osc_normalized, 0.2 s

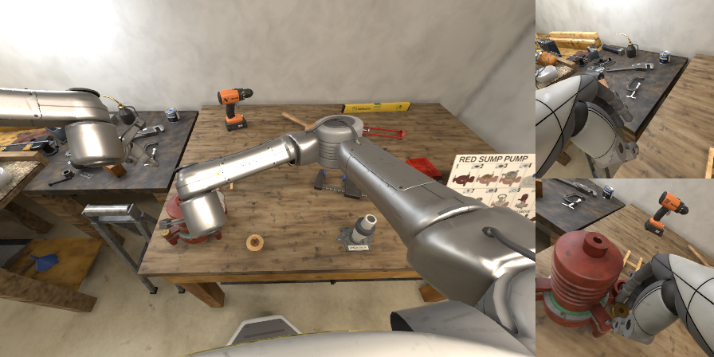R 462 126 141, 0 12 -99, 100 -4 0, 20, tips 16 32 134, 25 68 135, 7 67 135, -11 47 60. L 625 298 261, 32 -28 -91, -67 -74 0, 31, tips 15 -27 134, 25 -75 135, 7 -74 135, -11 -44 71. Base. Camera 134 -8 688, 65 -9 -76, -14 -99 0

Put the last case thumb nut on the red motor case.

[0.001, 0.001, -0.076, 0.000, 0.000, 0.000, 0.91, 0.000, 0.000, 0.000, 0.000, 0.000, 0.000, 0.000, 0.000, 0.000, 0.000, 0.000, 0.000, 0.000, 0.000, 0.000, 0.000, 0.000, 0.000, 0.40, 0.000, 0.000, 0.000, 0.000, 0.000, 0.000, 0.000, 0.000, 0.000, 0.000, 0.000, 0.000, 0.000, 0.000, 0.000]
